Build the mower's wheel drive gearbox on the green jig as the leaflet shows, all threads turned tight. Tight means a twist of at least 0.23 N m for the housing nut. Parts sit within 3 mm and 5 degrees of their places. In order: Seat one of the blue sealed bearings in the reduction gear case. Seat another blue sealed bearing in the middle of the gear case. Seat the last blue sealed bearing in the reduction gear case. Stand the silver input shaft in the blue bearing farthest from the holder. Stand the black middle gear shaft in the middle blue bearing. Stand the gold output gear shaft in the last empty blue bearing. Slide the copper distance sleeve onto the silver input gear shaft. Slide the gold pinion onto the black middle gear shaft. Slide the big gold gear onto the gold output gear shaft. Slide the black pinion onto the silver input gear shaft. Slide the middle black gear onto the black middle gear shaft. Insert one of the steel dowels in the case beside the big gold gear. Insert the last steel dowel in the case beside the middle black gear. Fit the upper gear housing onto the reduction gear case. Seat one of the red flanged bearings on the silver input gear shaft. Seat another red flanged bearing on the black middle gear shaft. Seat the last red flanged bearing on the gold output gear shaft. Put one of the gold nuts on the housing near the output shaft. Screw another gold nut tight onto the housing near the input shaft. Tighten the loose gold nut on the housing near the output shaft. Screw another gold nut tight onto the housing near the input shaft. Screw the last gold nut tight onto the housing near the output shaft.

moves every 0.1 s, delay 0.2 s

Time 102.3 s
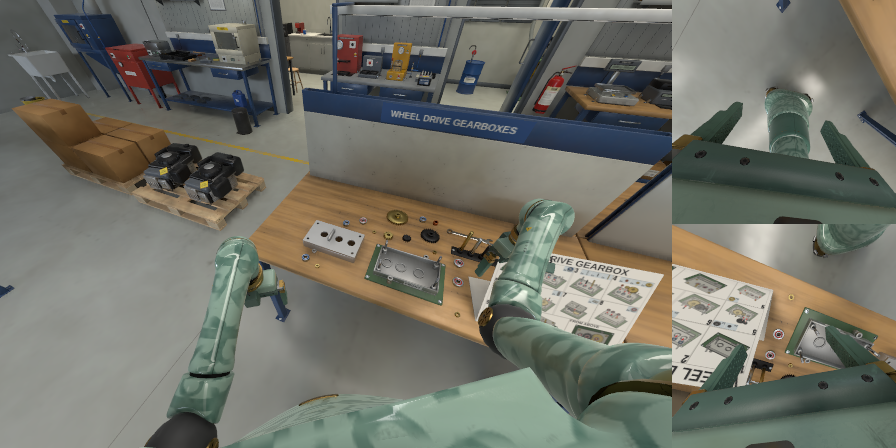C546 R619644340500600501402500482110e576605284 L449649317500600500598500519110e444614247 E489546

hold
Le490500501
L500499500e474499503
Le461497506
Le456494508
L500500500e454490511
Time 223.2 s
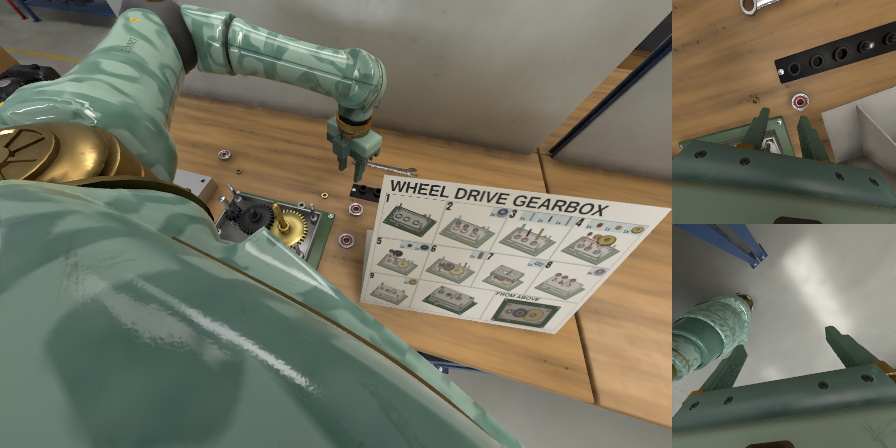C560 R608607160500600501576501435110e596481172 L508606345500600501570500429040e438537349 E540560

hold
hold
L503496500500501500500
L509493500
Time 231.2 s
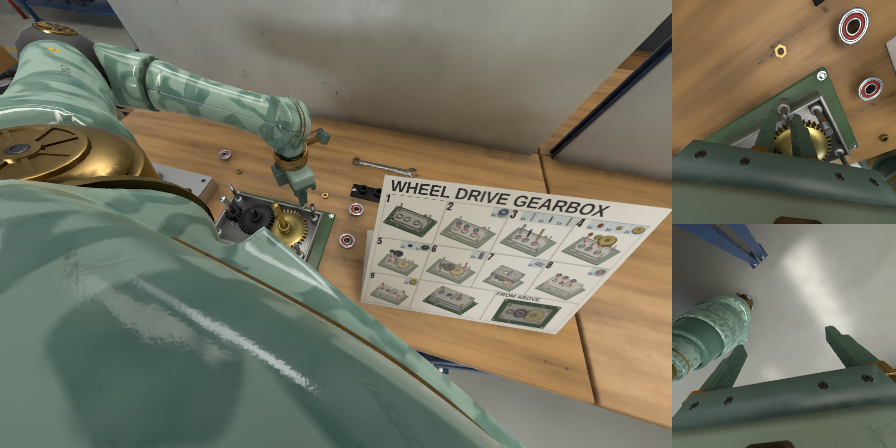C560 R608607160500600500576501435110e596481172 L476618336500600500549500413020e408542336 E540560

hold
hold
hold
hold
L500503500
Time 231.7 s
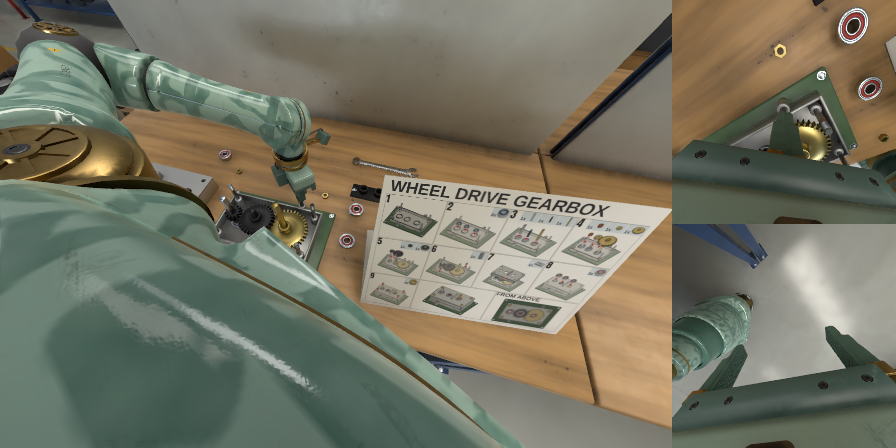C560 R608607160500600500576501435110e596481172 L477618335500600500549500413000e408542336 E540560

L500507500
L500509500
L500509500
L499513500500500500500
L499515500
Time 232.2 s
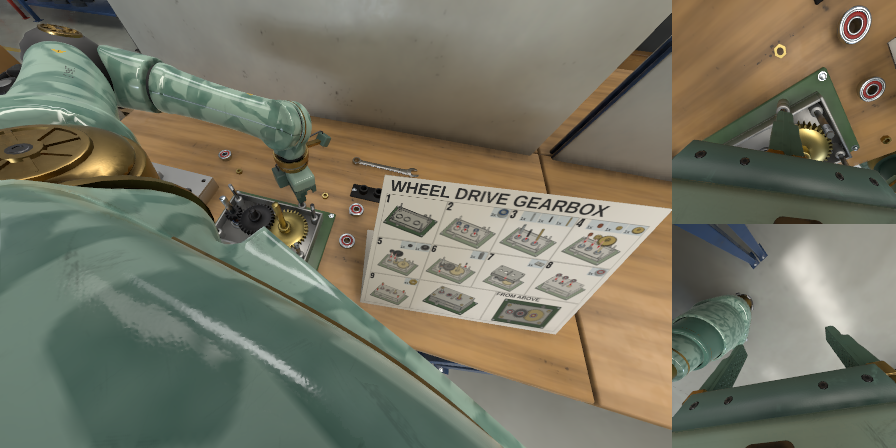C560 R608607160500600501576501435110e596481173 L477619336500600501549500413000e408542337 E540560

L499517500
L500516500
L499517500
hold
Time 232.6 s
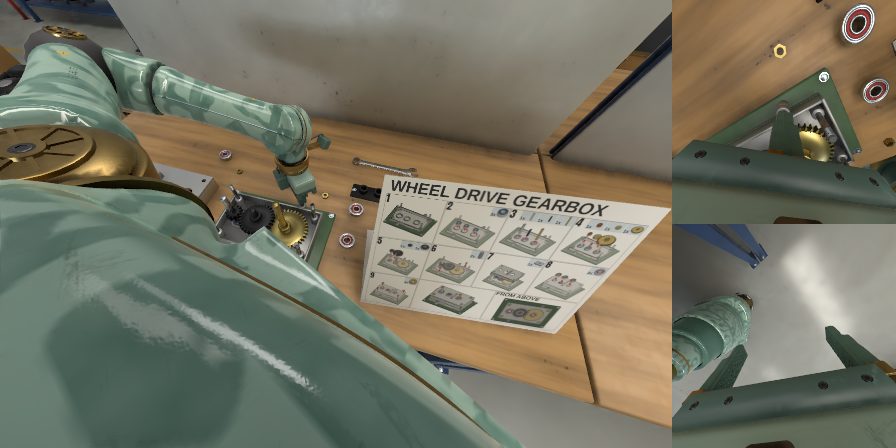C560 R608607160500600501576501435110e596481173 L477621336500600501549501413000e409543337 E540560

L500501503500500500510
L500501503500500500505
hold
hold
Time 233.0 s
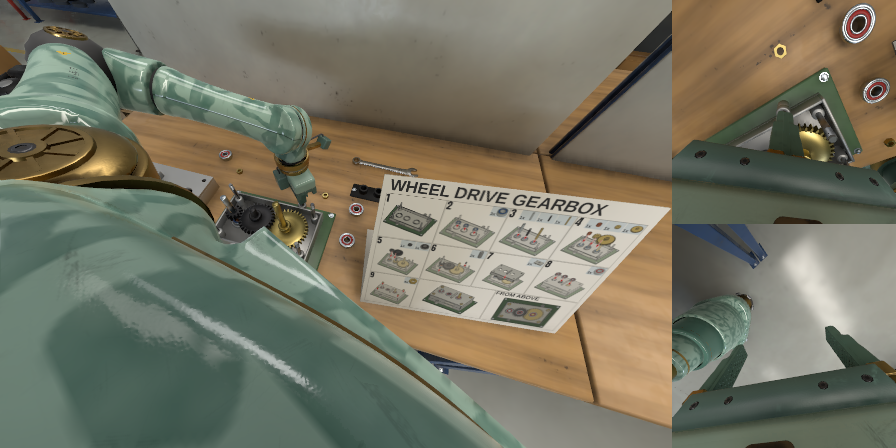C560 R608607160499600501576501435110e596481173 L476621336500600501549501413006e409543337 E540560

hold
hold
L499495499
L500487500
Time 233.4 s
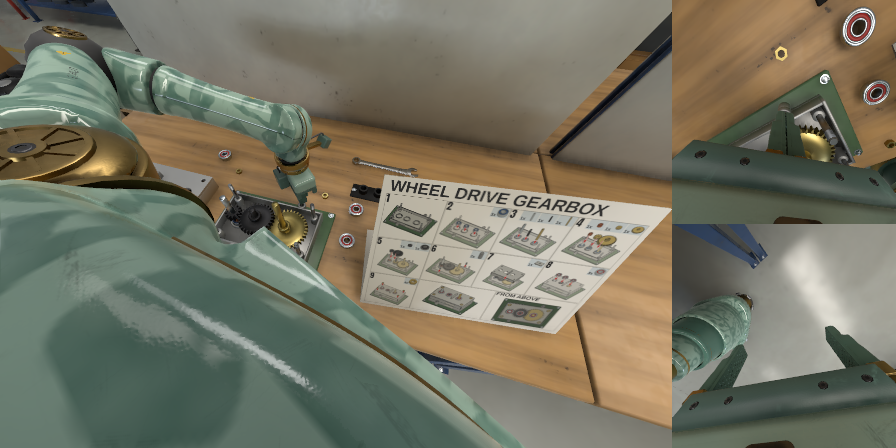C560 R608607160500600500576501435110e596481173 L477621337500600502549501413000e409543337 E540560

L507478501500501500500
L517475501
L535484502500503500500
L552496503500504500528
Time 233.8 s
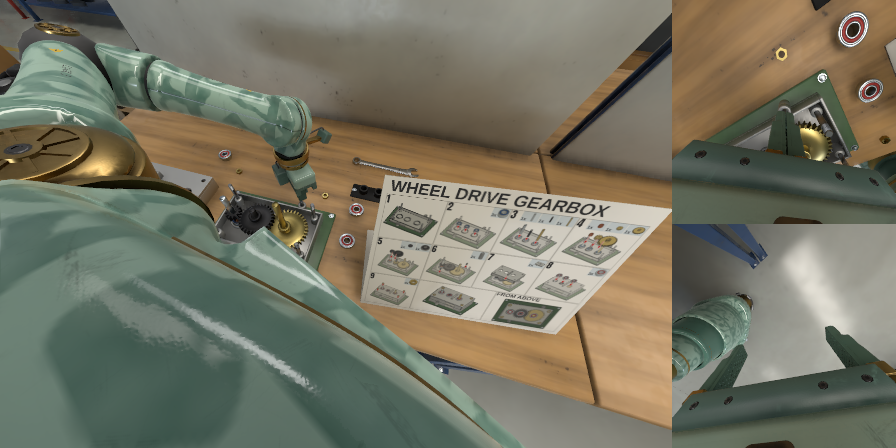C560 R608607160500600500576501435110e596481172 L478616336500600501548501412000e409542337 E540560

L563504504500505500500
L567505504499506500500
L569505504500507500500
L569505503500507500500
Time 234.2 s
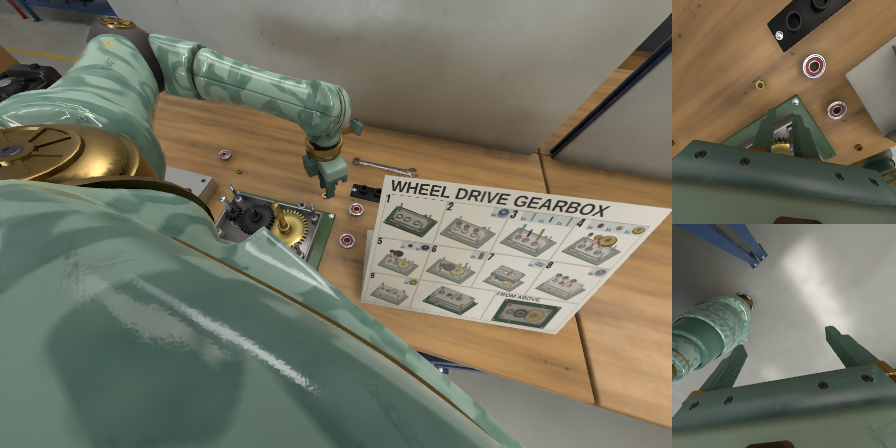C560 R608607160500600500576501435110e596481172 L497613337500600501544501410028e427543346 E540560

L569505503500507499500
L568505504500507499500
L568506504500507499500
L567506504500506499500
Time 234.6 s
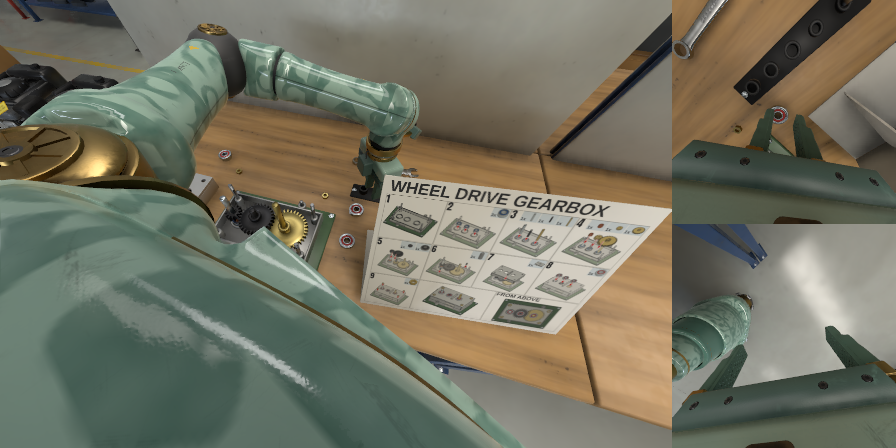C560 R608607160500600500576501435110e596481172 L525615339499600500535500406028e456547349 E540560

L561506504500505499500
L550507503500504499500
L533509502501503499500
L517511502
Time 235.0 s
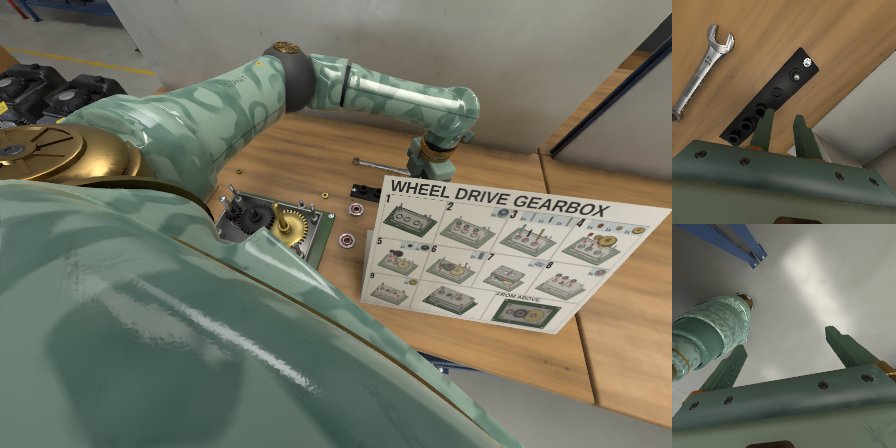C560 R608607160500600500576501435110e596481172 L553618341499600499526500404028e482550343 E540560

L506508502
L501503501500500499500
hold
hold
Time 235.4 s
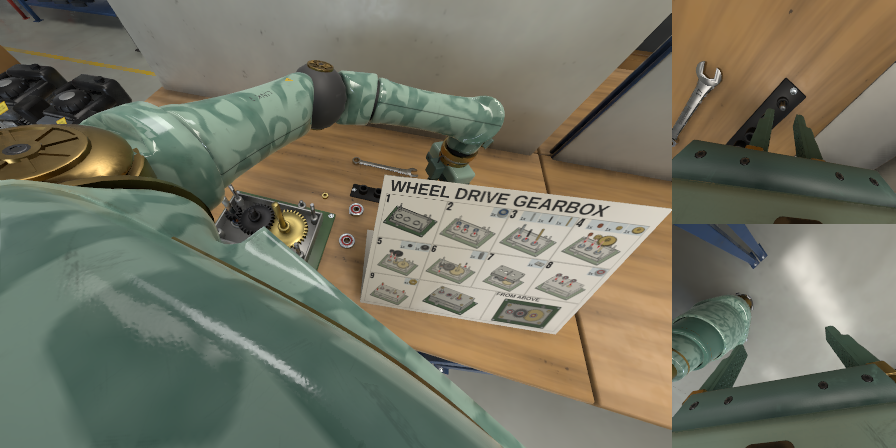C560 R608607160500600500576501435110e596481172 L562622341499600500524500403028e492553337 E540560

hold
L500504501
L500510502
L500516502
L500519502
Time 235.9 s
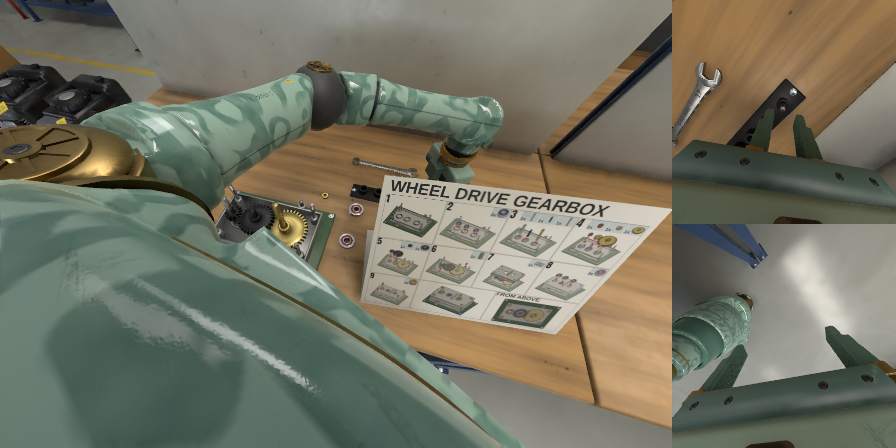C560 R608607160500600500576501435110e596481172 L562623341500600500524500403028e492554337 E540560

L500517501
L500512500
hold
hold
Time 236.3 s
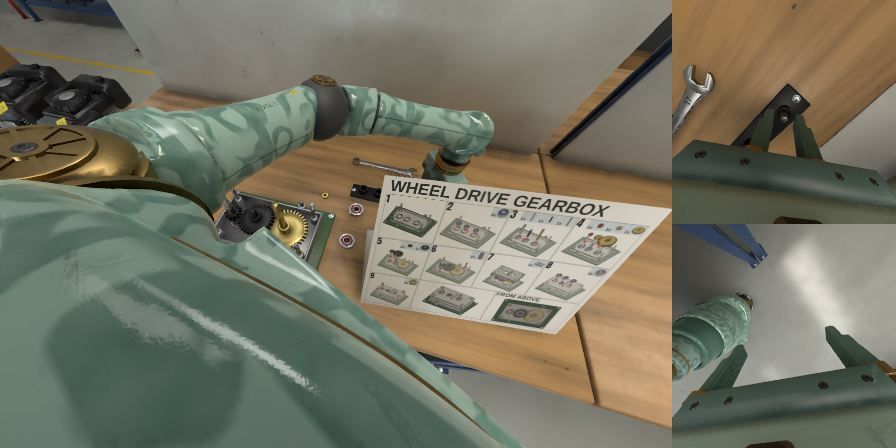C560 R608607160499600500576501435110e596481172 L562629342500600500524500403028e493558335 E540560

hold
L500500500501500499472
hold
L499500500500500500500
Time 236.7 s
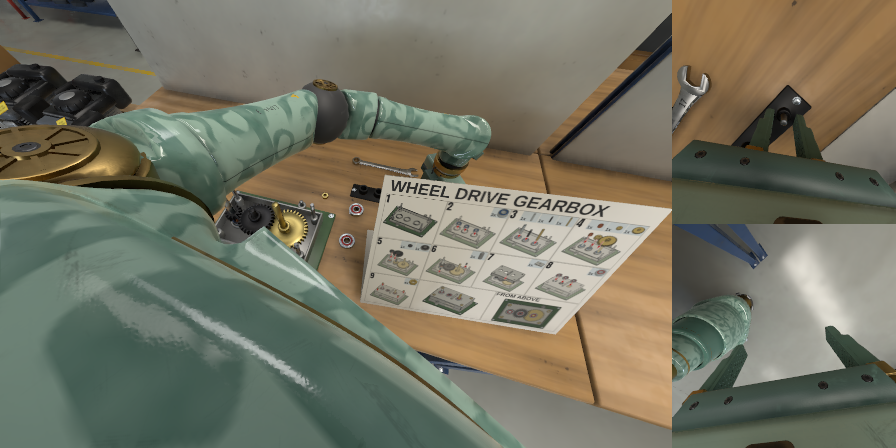C560 R608607160500600500576501435110e596481172 L563631342500600500524500403028e493558335 E540560

hold
hold
hold
L500495500
L500489500
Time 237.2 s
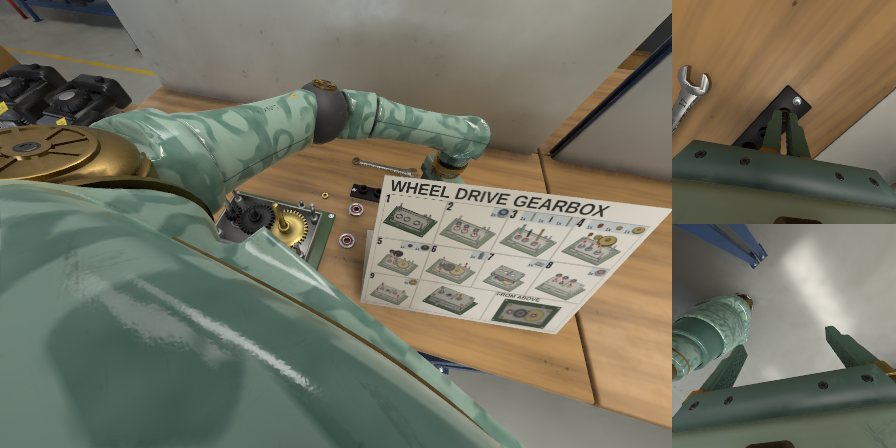C560 R608607160499600500576501435110e596481172 L562631342500600500524500403008e493559335 E540560

L500478500e498485506
L499470500
L499465500
L499466500
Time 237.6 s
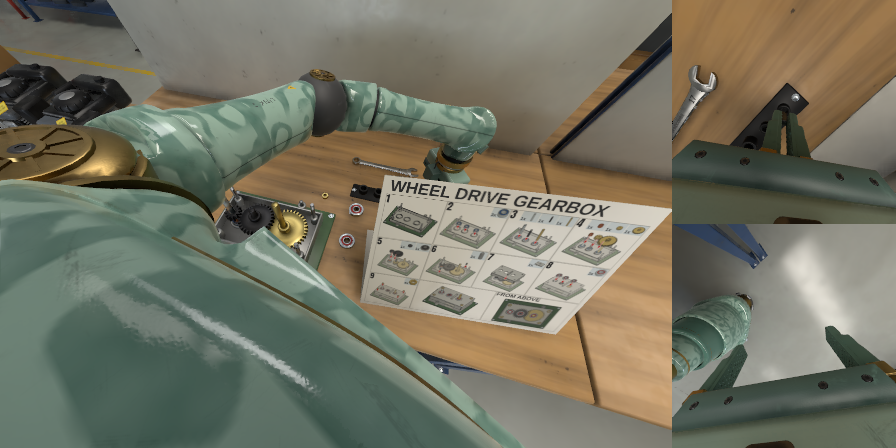C560 R608607160499600500576501435110e596481172 L563624342501600501524500403008e492556336 E540560

L499474500
L499485500
L500493500
hold
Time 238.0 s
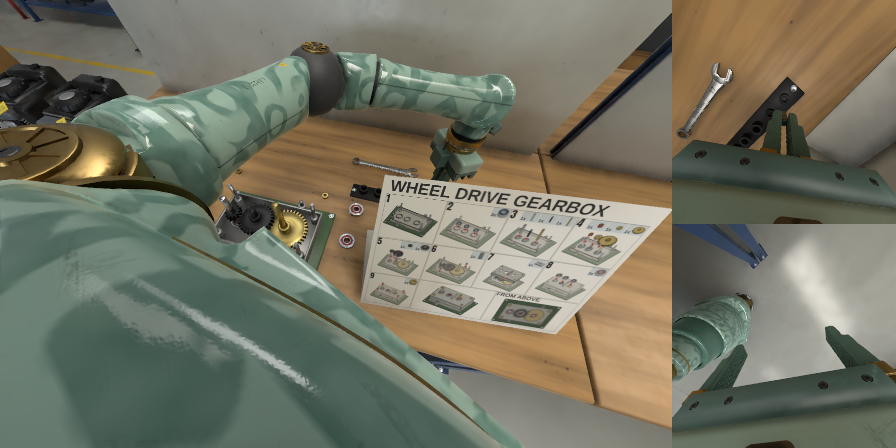C560 R608607160500600500576501435110e596481172 L562612342501600500524500403008e491548339 E540560

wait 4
L499500499
hold
hold
hold
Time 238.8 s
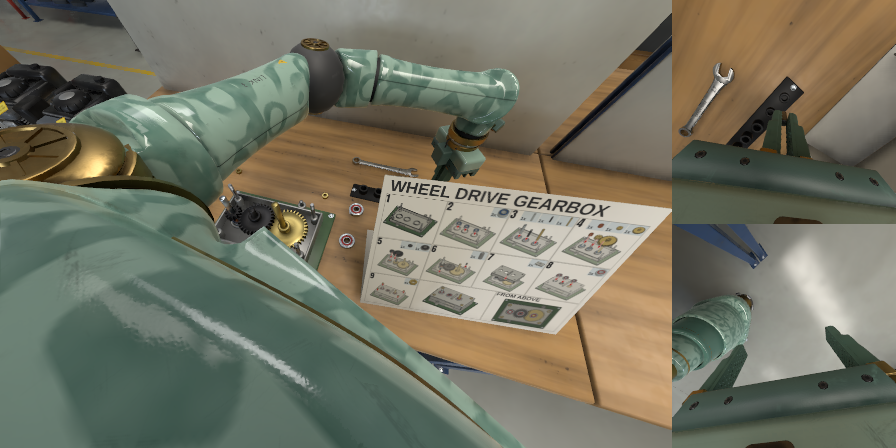C560 R608607160499600500576501435110e596481172 L562611342501600500524500403008e491547339 E540560

B498502503
B492507510
B483515521
B473522532
B466527541
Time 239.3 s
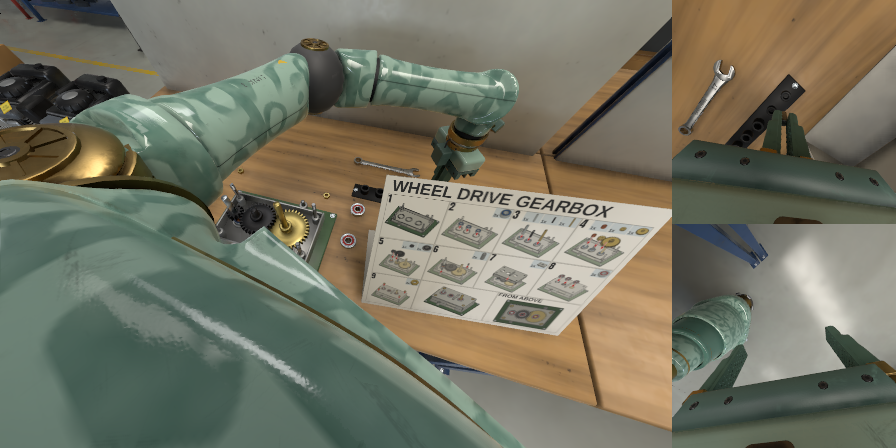C560 R608607160499600500576501435110e595481172 L562612342500600500524500403008e490547339 E540560

B462531546
B460533548
B460532547
B463529544
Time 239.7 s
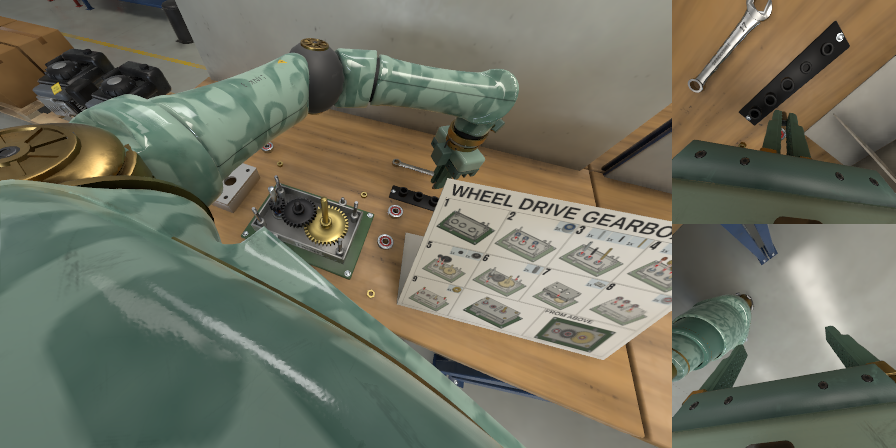C560 R608607160499600500576501435110e596481172 L562612342501600500524500403008e491547339 E540560

B469525538
B476519529
B485512518
L502500500501500501500
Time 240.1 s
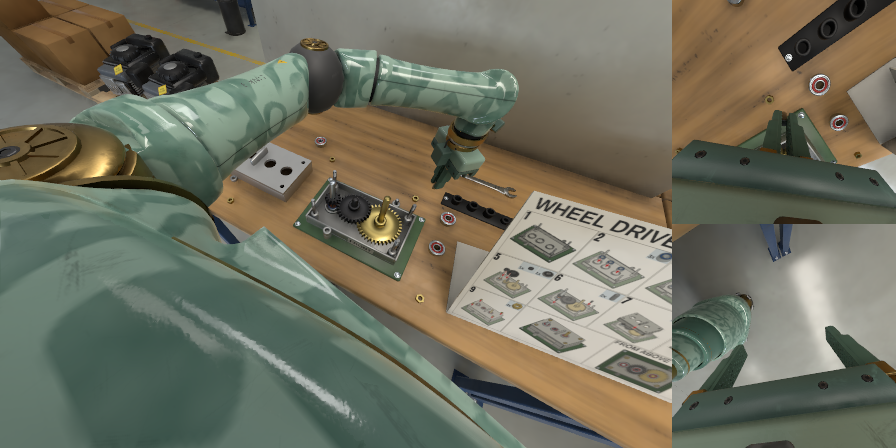C560 R608606160500600500576500435110e597481172 L563611342501600500524500403008e492547339 E540560

hold
hold
hold
hold
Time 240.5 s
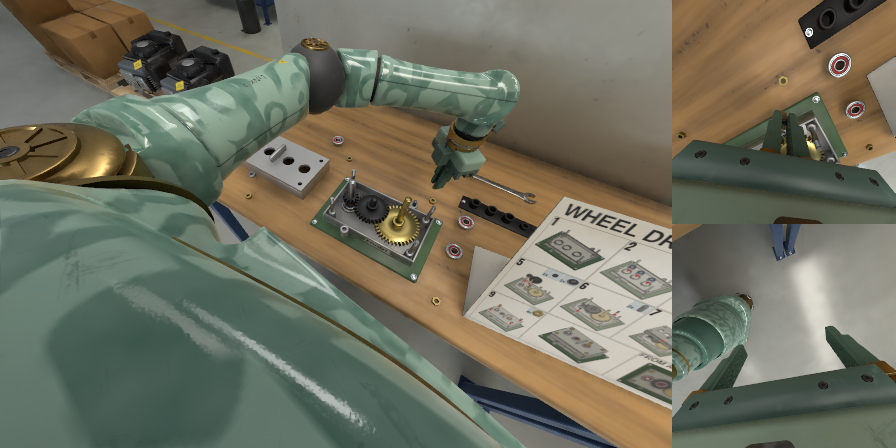C560 R608607160500600500576501435110e596481172 L562611342500600501524501403008e491547339 E540560

hold
hold
L498494499
L493488497
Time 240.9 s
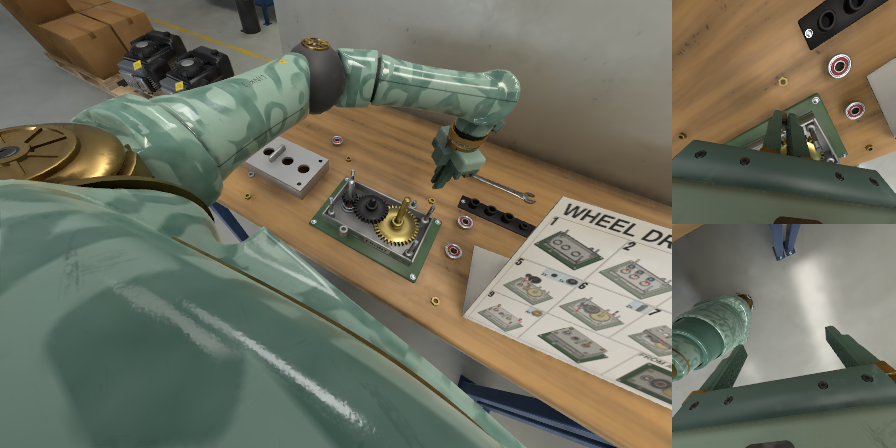C560 R608607160500600500576501435110e596481172 L562611342500600501524501403008e491547339 E540560

L483481493
L471478488
L459476483
L450476478
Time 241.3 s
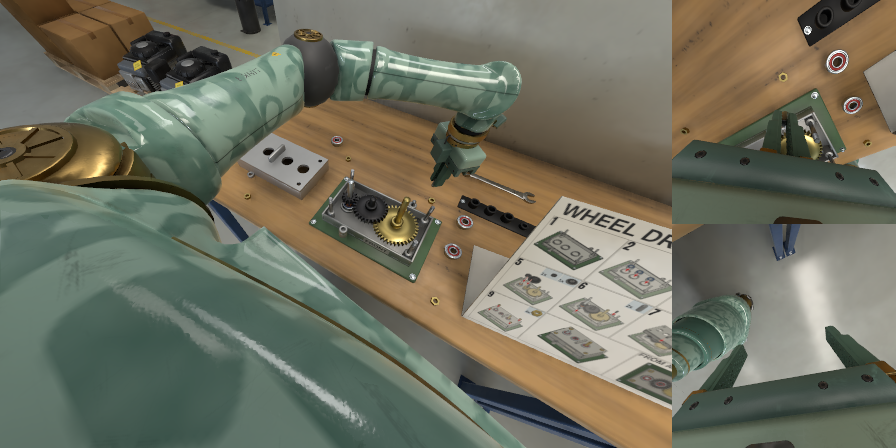C560 R608607160499600500576501435110e596481172 L559607341501600501524501403008e488544341 E540560

L444480476
L441488475
L440500475
L441511475
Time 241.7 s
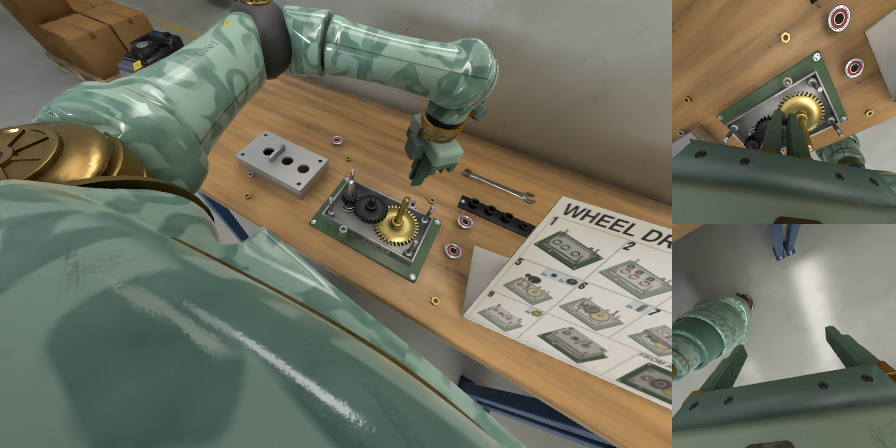C560 R608607160499600500576501435110e596481172 L540598332501600501524501403008e470537348 E540560

L444522475
L448529477
L459533482
L471532487499500500500
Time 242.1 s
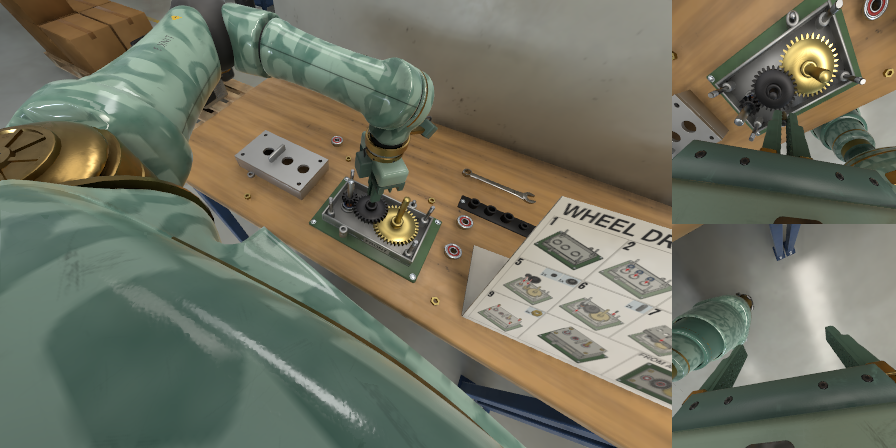C560 R608607160499600500576501435110e596481172 L517601322501600501524501403008e451538350 E540560

L484526492
L493517496
L498509499
hold
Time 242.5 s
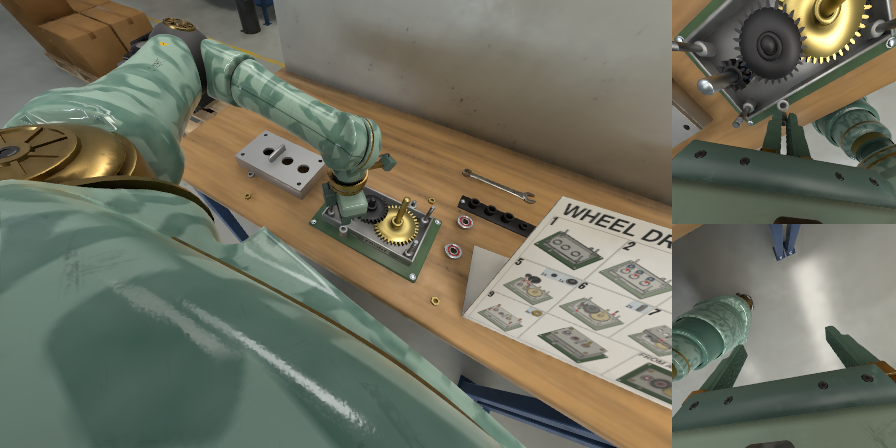C560 R608607160500600500576501435110e596481172 L504614317500600500524500403008e441545349 E540560

L500500500
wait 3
L500499500
hold
L501499500
hold
hold
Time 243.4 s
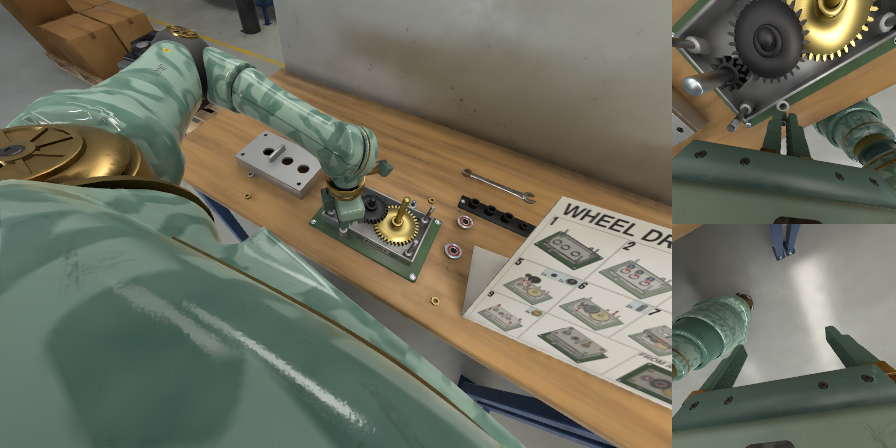C560 R608607160500600500576501435110e596481172 L503616316500600500524500403008e441547349 E540560

hold
L499504502500501500500
L499509503
L500510502
L501508500
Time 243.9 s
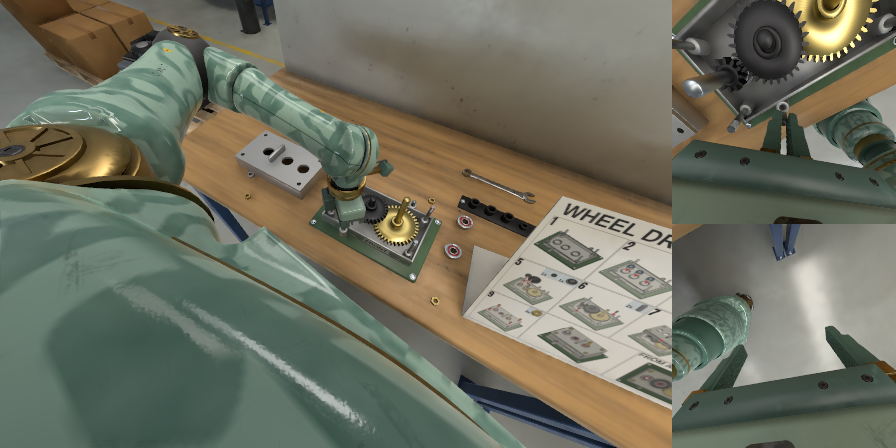C560 R608607160500600500576501435110e596481172 L503617317500600500523500403008e441547349 E540560

L500508500
L500507500
L500504500
hold
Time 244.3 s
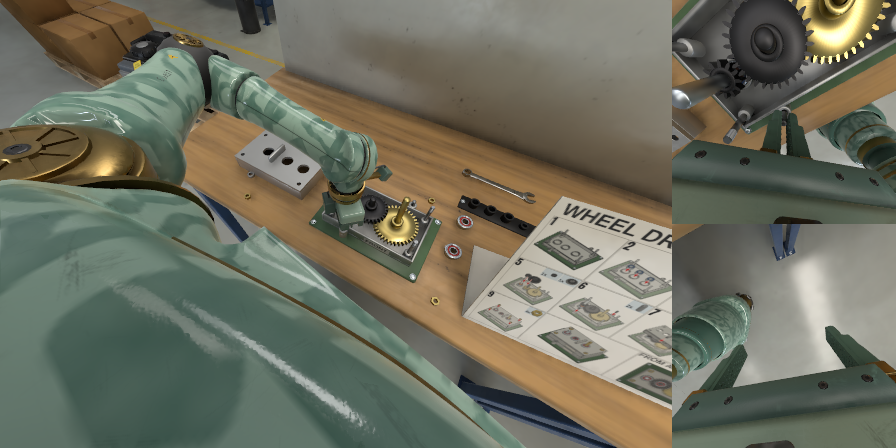C560 R608607160499600500576501435110e596481172 L504621317500600500523500403008e441549348 E540560

L499501500
hold
L499501500
L499503500
L499505500
L500505500
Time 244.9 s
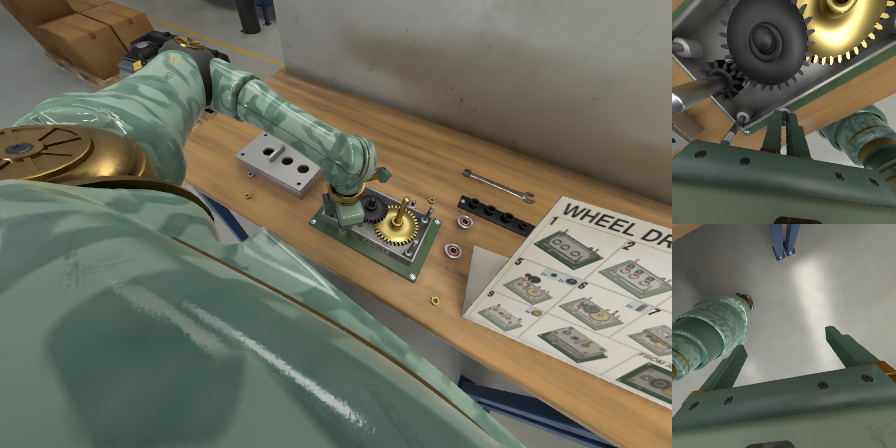C560 R608607160499600500576501435110e596481172 L504622317500600500523500403008e441550348 E540560

L500503500500500500512
hold
hold
hold
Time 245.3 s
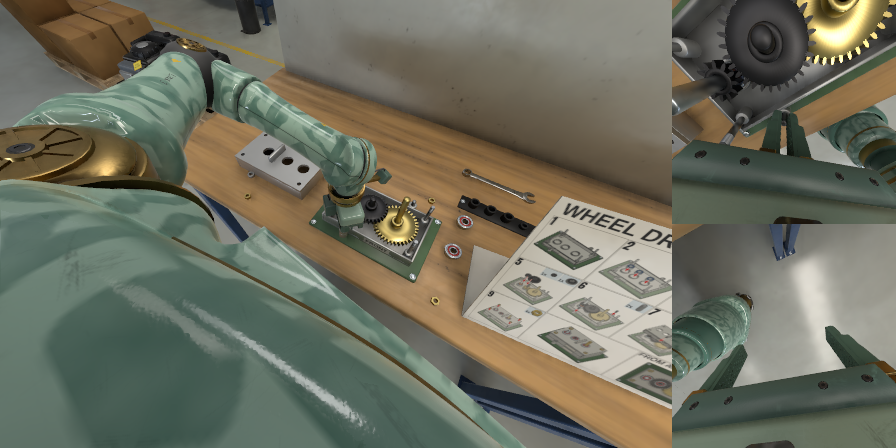C560 R608607160500600500576501435110e596481172 L504623317500600500523500403021e441550348 E540560

hold
L499494500
L499489500
L500486500
L500487500
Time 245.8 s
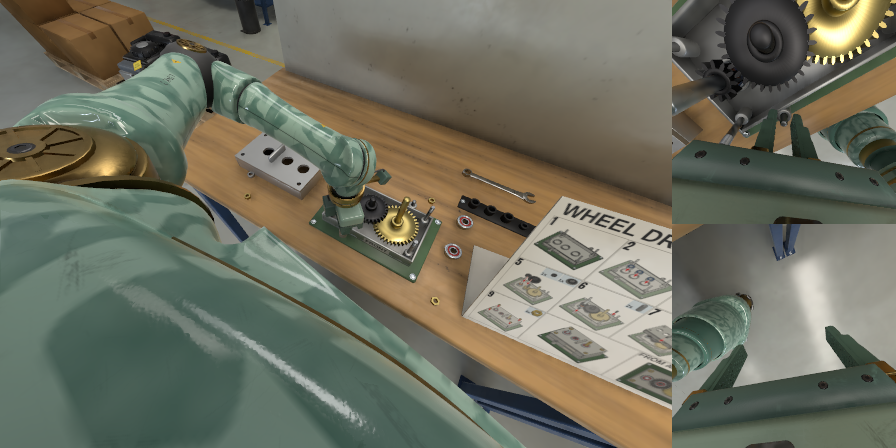C560 R608607160500600500576501435110e596481172 L504622317500600500523500403020e441550348 E540560

L500491500
hold
hold
L500500500500500500480
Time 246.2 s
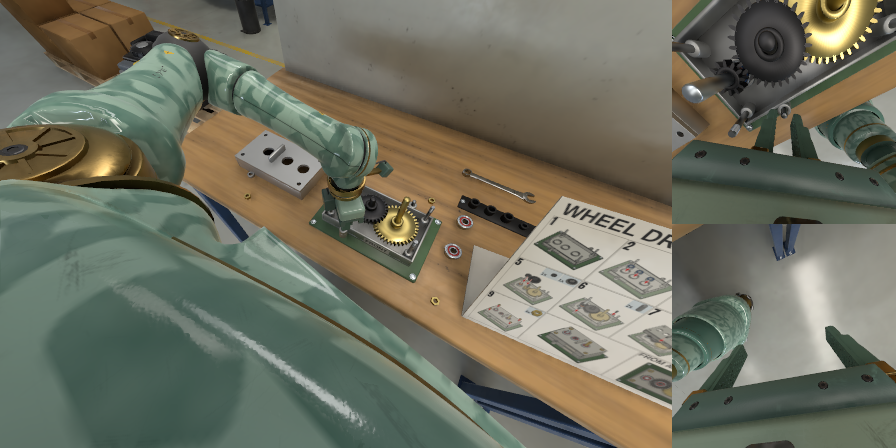C560 R608607160500600500576501435110e596481172 L504618317501600500523500403020e440547348 E540560

hold
hold
hold
L499501499
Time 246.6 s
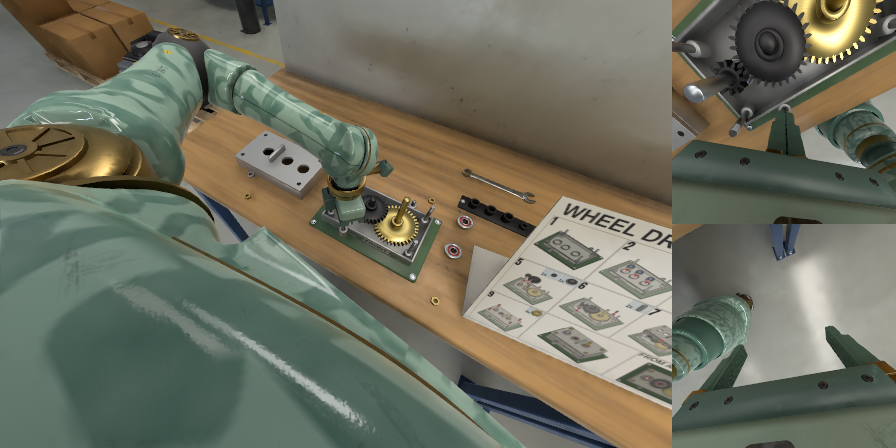C560 R608607160500600500576501435110e596481172 L504617317501600500523500403000e441547349 E540560

L500504499
L500507500
L500508500
L500509500
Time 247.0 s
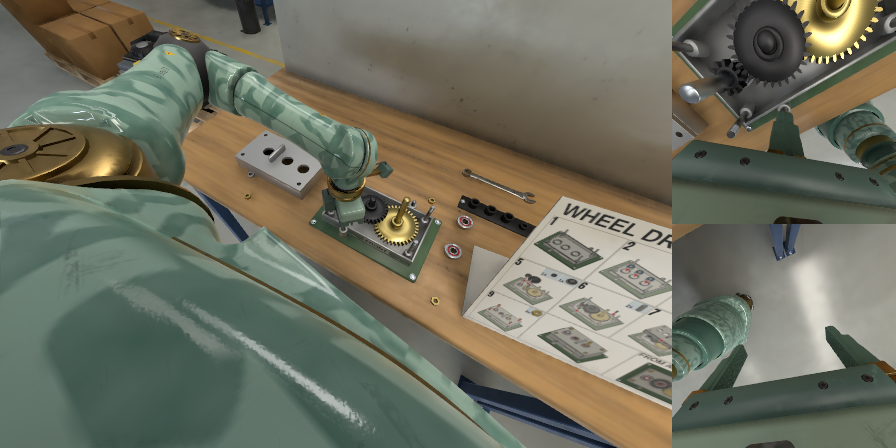C560 R608607160500600500576501435110e596481172 L504619317501600500523500403000e441548348 E540560

L500510500
L499512500
L499513500
L499516500
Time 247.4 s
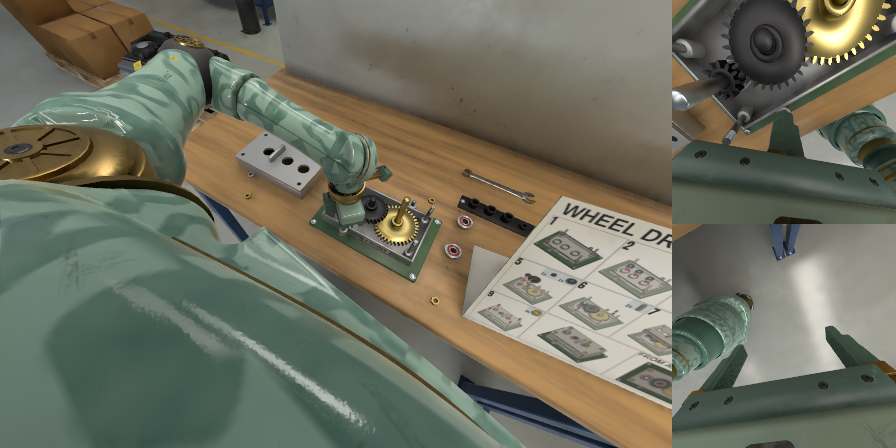C560 R608607160500600500576501435110e596481173 L504621318501600500523500403000e441550349 E540560

hold
L499517500
L501501502500500500510
L501501502500500500505
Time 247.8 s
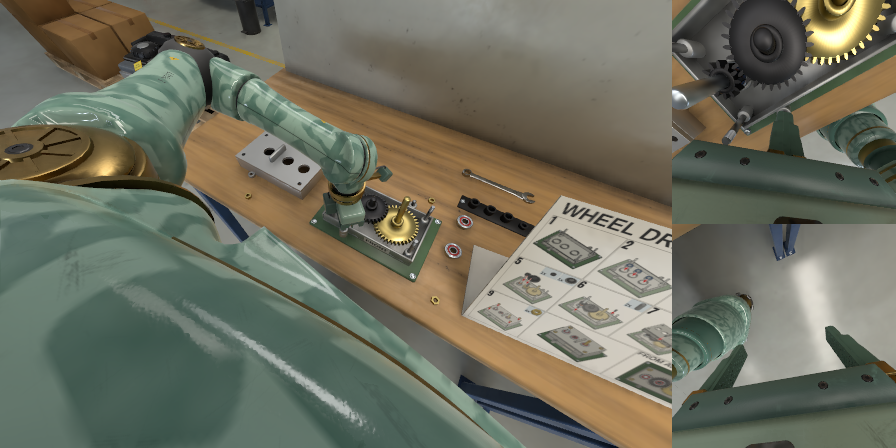C560 R608607160500600501576501435110e597481173 L504621318501600501523501403000e441550349 E540560

L501501501
hold
hold
hold
